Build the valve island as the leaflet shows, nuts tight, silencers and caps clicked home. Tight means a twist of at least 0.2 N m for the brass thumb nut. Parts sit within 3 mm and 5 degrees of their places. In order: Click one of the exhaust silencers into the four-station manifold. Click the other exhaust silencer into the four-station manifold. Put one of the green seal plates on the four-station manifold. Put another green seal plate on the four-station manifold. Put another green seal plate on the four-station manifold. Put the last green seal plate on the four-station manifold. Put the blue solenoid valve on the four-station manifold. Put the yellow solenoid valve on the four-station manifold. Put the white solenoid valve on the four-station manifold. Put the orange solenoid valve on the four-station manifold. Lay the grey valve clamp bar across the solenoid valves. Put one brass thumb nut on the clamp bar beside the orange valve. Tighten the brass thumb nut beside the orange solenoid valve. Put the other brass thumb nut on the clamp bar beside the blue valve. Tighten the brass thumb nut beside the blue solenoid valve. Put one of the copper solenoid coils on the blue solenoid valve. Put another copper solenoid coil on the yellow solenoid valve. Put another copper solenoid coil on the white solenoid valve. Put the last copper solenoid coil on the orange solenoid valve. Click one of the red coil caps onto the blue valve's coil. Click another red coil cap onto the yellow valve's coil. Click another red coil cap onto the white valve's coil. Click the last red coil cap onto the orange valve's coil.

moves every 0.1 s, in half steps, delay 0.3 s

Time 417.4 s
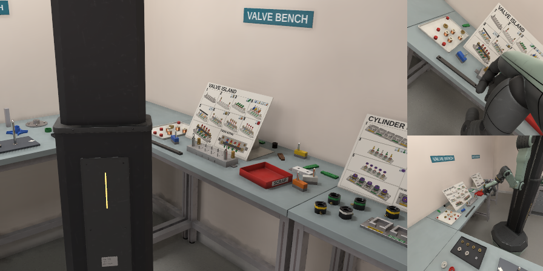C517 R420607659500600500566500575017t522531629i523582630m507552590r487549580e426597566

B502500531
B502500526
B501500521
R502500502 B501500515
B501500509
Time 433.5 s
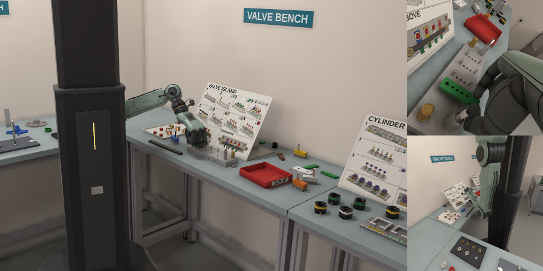C517 R494655684505600500567497426003t522539629i525569631m508554576r487551568e385619694

R498502498
R499502496
R500502498
R500502500
hold
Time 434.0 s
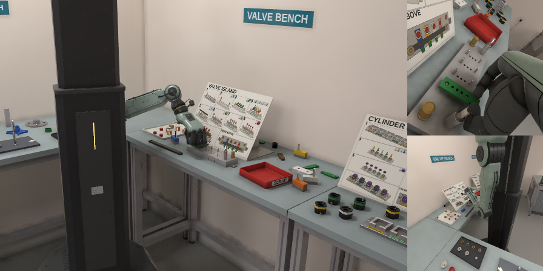C517 R494656684505600500567497426003t522539629i525569631m508554576r487551568e385619694

hold
hold
R500504500t502507497i501493495
R500510500
R500510500
R500506500
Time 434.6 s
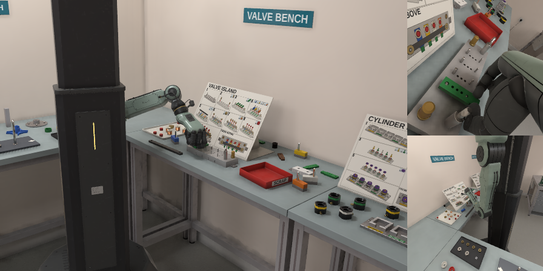C517 R494656684505600500567497426003t522539629i525569631m508554576r487551568e385619694

hold
hold
hold
R500500500t501504499i501497499
R500502500t500501500i500499500
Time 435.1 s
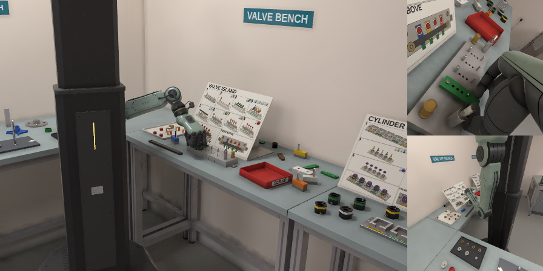C517 R494658684505600500567497426004t523539629i524569630m508554576r487551568e384619694

Rt500499500i500501500
R500502500
Rt500499499i500501499
R500498500t501498500i500501500
Rt500494500i499505500m500500501r500500501
Rt500495500i499508500m500499506r500498505
Rt499498500i499506500m500498509r500499506
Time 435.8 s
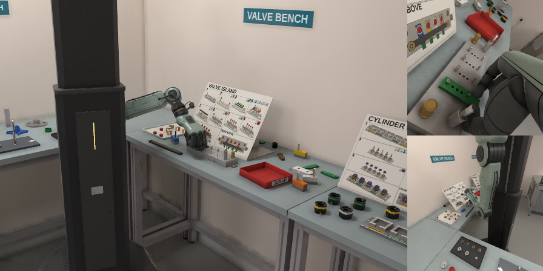C517 R494658684505600500567497426006t523537629i524571630m508554576r487551568e384619694

Rt500502500m500499509r500499507
Rt500502500m500500506r500499506
R500490500m500500504r500499505e498492500
R500474500r500499503e498476500
R500460500e500462500
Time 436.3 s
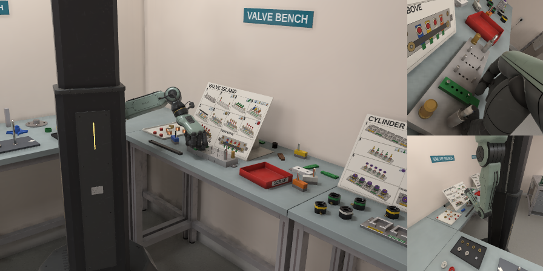C517 R494658684505600500567497426012t523534629i523578631m508552586r487550575e384619694

R500450500e500458500
R500450500e500458500
R500456500e500458500
R500460500e498458500
R500464500e498458500
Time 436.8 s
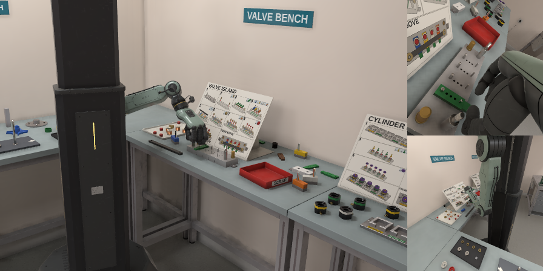C517 R494648684505600500567497426012t523534629i523578631m508552589r487548579e384610694

R500474500e496462499
hold
hold
hold
R500498500
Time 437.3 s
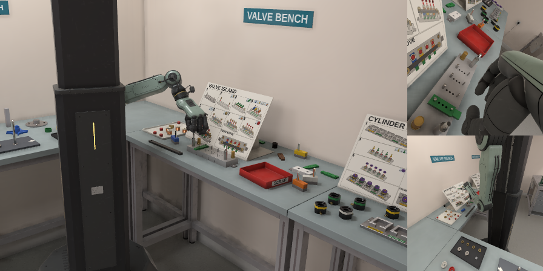C517 R494639684505600500567497426012t523534629i523578631m508552589r487548579e384600694

hold
R494494501t500498500i500502500
R481484508
R463470518
R445456528
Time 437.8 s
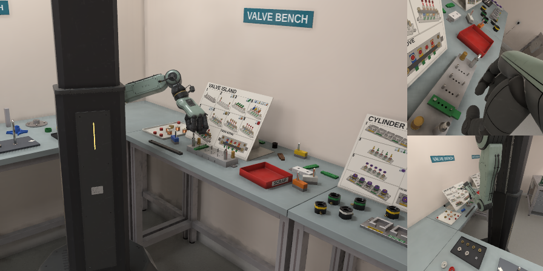C517 R494639684505600500567497426012t523534629i523579631m508552589r487548579e384600694

R433446533
R430442536
R433444533
R445456528
R461468521
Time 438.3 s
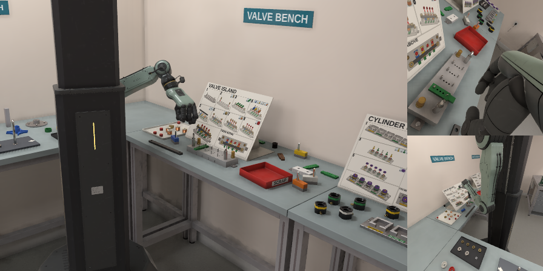C517 R479626692506600500567496426015t523533629i523580631m508552589r487548579e374601693

R480484511
hold
hold
R502500500
hold
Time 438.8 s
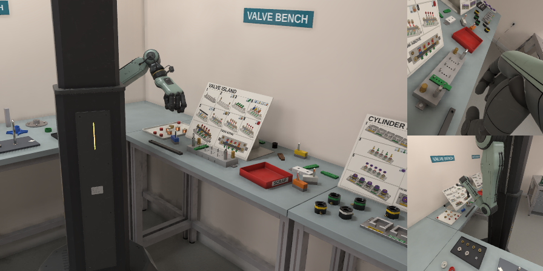C517 R470619696505600500567497426015t523533629i523580631m508552589r487548579e370601692

hold
B498500500
B494500500
B489500500
B484500500
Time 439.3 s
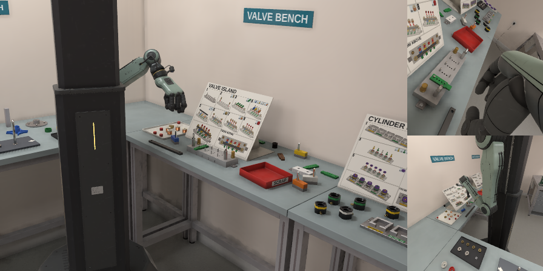C517 R470619696505600500567497426015t523533629i523580631m508552589r487548579e371601691

B479500500
B474500500
B469500500
B464500500
B460500500
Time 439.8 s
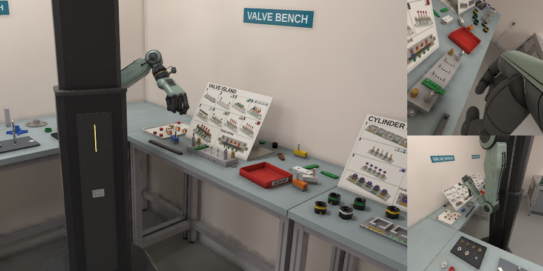C517 R474619687505600500567497426015t523533629i523580631m508552589r487548579e374601682

B456500500
B452500500
B449500501
B446500501
B443500500
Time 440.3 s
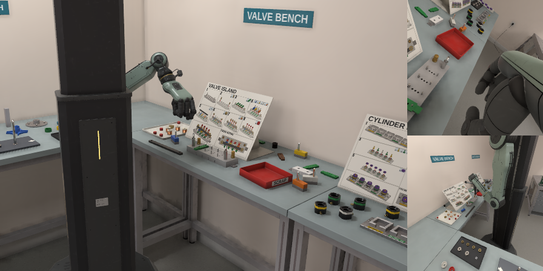C517 R483619666505600500567497426015t523533629i523580631m508552589r487548579e383601661

B440500500
B438500500
B437500500
B436500500
B435500500
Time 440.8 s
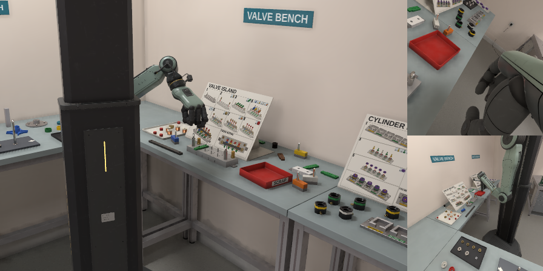C517 R495619636505600500567497426015t523533629i523580631m508552589r487548579e396601632

B435500500
B435500500
B435500501
B436500501
B437500500
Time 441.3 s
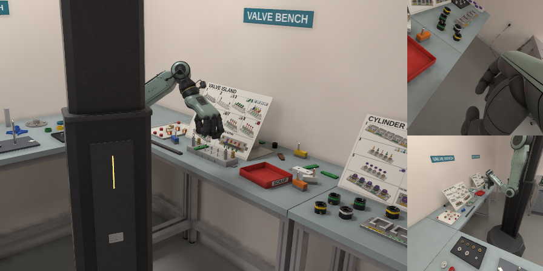C517 R509619603505600500567497426015t523533629i523580631m508552589r487548579e409601599

B439500500
B441500500
B444500500
B447500500
B450500500
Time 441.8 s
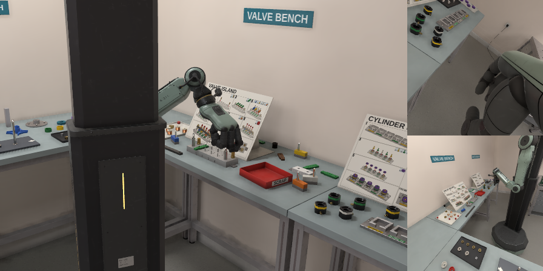C517 R522619571505600500567497426015t523533629i523580631m508552589r487548579e423601567

B453500500
B457500500
B462500500
B466500501
B471500501
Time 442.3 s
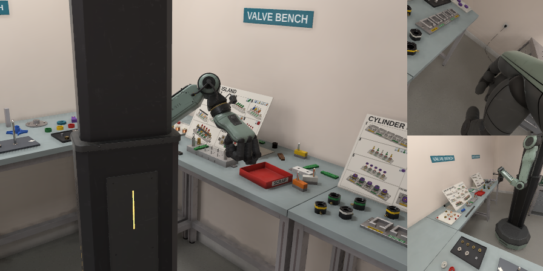C517 R533619546505600500567497426015t523533629i523580631m508552589r487548579e433601542

B476500500
B480500500
B485500500
B491500500
B496500500
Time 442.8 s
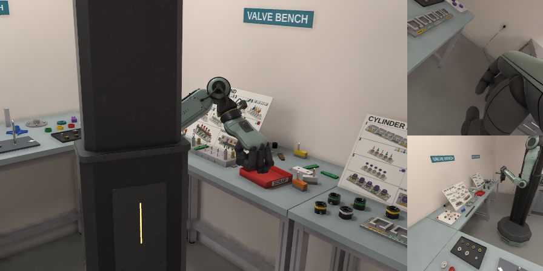C517 R539619532505600500567497426015t523533629i523580631m508552589r487548579e439601528

B499500498
B501500495
B503500490
B504500486
B505500482
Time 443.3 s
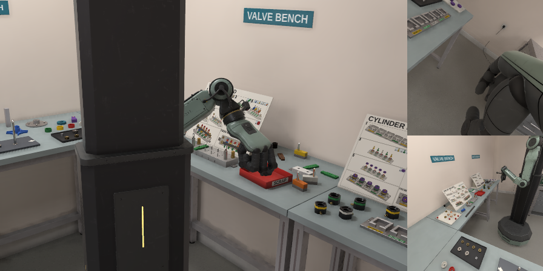C517 R540619530505600500567497426015t523533629i523580631m508552589r487548579e440601525

B506500478
B507500474
B507500471
R500500498 B508500467
B509500463
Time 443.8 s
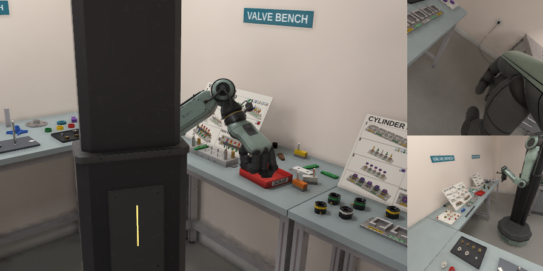C517 R540619526505600500561497421015t523533629i523580631m508552589r487548579e441601529

B511499459
B512499456
B512499454
B512499451
B513499447
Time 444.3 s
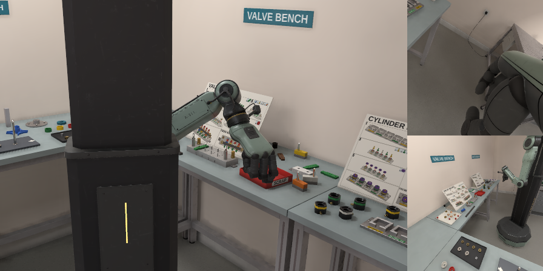C517 R540619517504600499549497413015t523533629i523580631m508552589r487548579e442601535

B514499444
B515499442
B516499440
B516499438
B516499436
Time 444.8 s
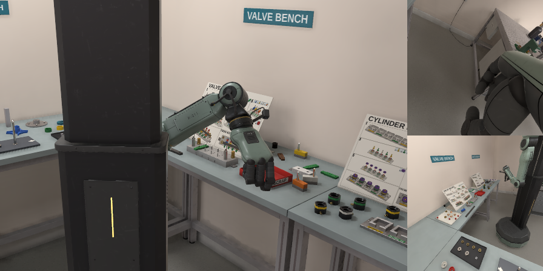C517 R538619505504600498530497405015t523533629i523580631m508552589r487548579e446601543

B517499435
B518499433
R500500500 B518499431
B517499430
B517499430
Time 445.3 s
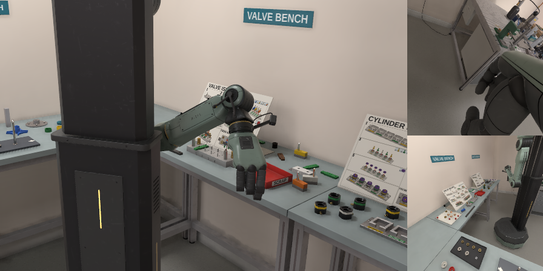C517 R532619492504600497505497400015t523533629i523580631m508552589r487548579e452601551

R500500498500502500500 B518498430
B518498430
B518499431
B518499431
B518498430
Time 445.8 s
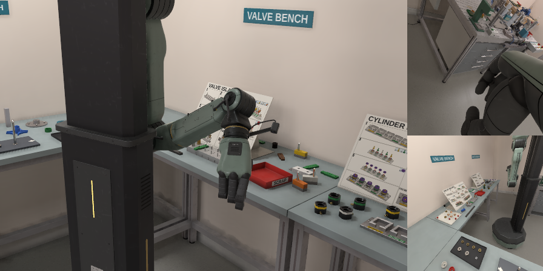C517 R522619479503600496477497403015t523533629i523580631m508552589r487548579e461601558

B518498431
B517499433
B517499435
B517499435
B516499436
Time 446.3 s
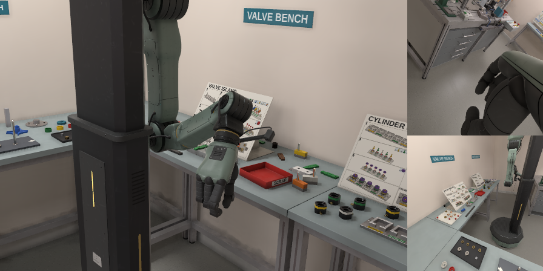C517 R510619470502600496452497412015t523533629i523580631m508552589r487548579e472601562

B515499438
B515499441
B515499443
B514499445
B513499449
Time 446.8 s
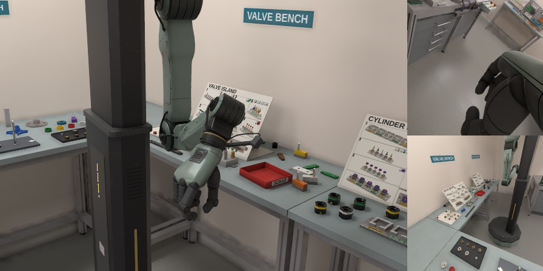C517 R496619465501600496432497426015t523533629i523580631m508552589r487548579e482601564

B512499452
B511499455
R500500500 B511499457
B510499461
B509499465
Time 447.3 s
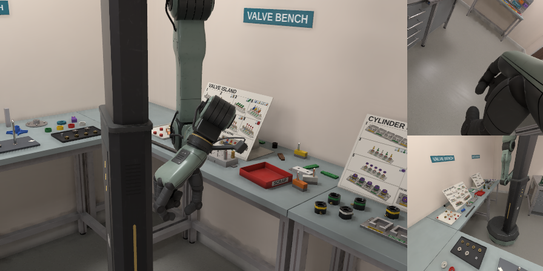C517 R485619464500600495419497441015t523533629i523580631m508552589r487548579e490601563

B508499469
R500500500 B507499473
B506499476
B505499480
B504499484
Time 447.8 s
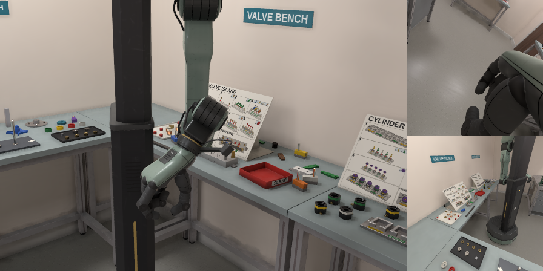C517 R478619464499600496412497452015t523533629i523580631m508552589r487548579e496601562

R502500500498498500500 B503499488
B501499492
R500500500500500500500
hold
hold
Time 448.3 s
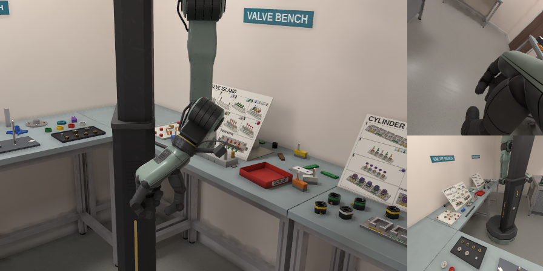C517 R475619464499600495410496456015t523533629i523580631m508552589r487548579e498601562

hold
hold
R521504504502494500500 B500500500
R546510506502490502500
R570516511502484502500
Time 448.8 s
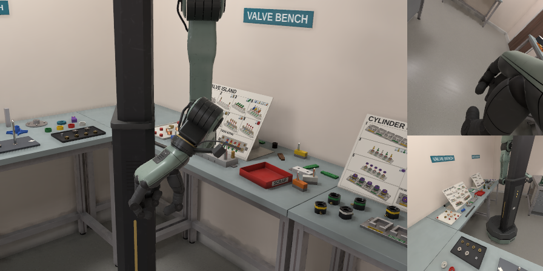C517 R475619464499600495410497456015t523533629i523580631m508552589r487548579e498601561

R587520514504480501500
R598522516506478501500
R604522516506476499500
R606524516506474499500
R606524516508474498500
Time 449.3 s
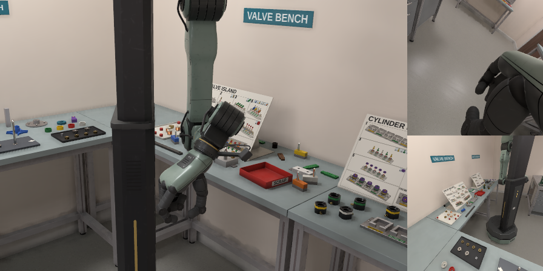C517 R495624467497600498418496443015t523533629i523580631m508552589r487548579e496601565

R606524516507474496500
R604524518505474497500
R602522529505474497500
R599522540505474497500
R590520554505476495500
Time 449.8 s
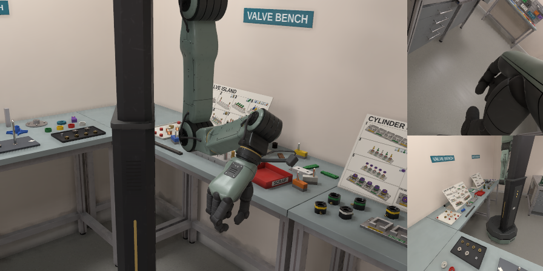C517 R524630472496600502434499425015t523533629i523580631m508552589r487548579e496601563

R582518566505476495500
R570516579505474497500
R560514589505474497500
R551510595505474495500
R546510599505474495500
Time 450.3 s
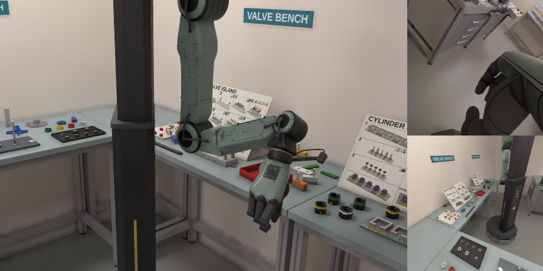C517 R547636488496600505454503411015t523533629i523580631m508552589r487548579e494601563

R544510599503476497500
R544510599503476497500
R546512599505474497500
R544512599505474497500
R544510599503474495500
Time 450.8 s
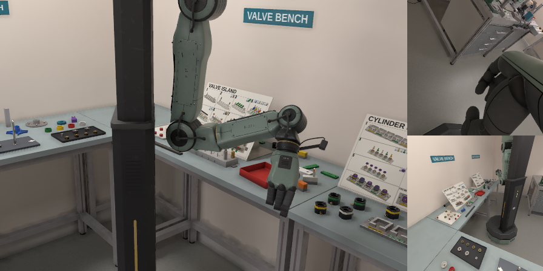C517 R561638515496600505476504403015t523533629i523580631m508552589r487548579e485600564

R544510599503474495500
R544510601503474497500
R544508601503474497500
R542508601503474497500
R539508602503474497500
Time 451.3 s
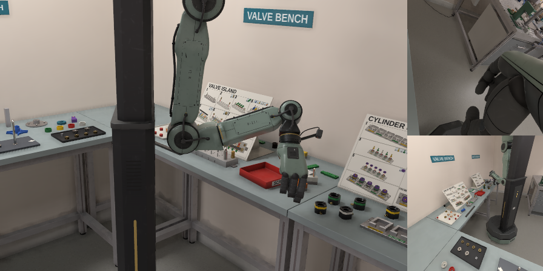C517 R573641542498600504501504400015t523533629i523580631m508552589r487548579e486600559

R537506603502474498500
R535504605500474498500
R533502605500474498500
R531502606500474498500
R529502606500474498500
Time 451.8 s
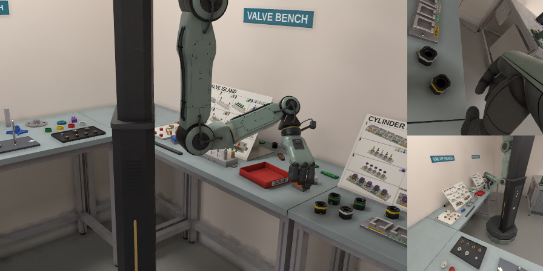C517 R584643570499600502525503403015t523533629i523580631m508552589r487548579e497601560

R529502604500476498500
R528500600500482500500
R527500598502488500500
R528502600
R529502604
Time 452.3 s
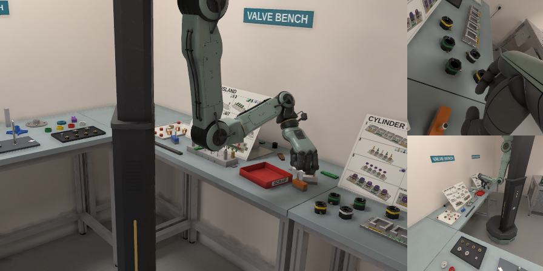C517 R592644599500600499546499411015t523533629i523580631m508552589r487548579e509600570

R529500606
R529500604
R529504604
R528508602
R523520587
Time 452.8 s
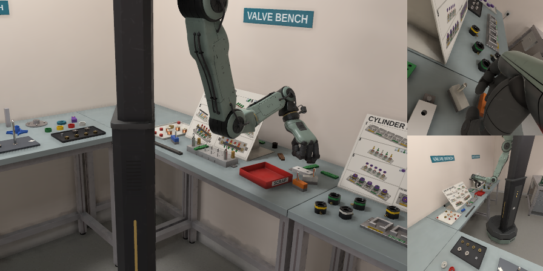C517 R600644627500600499548499412015t523533629i523580631m508552589r487548579e523594589

R520530571
R513540550
R508546527
R504538509
R500518502
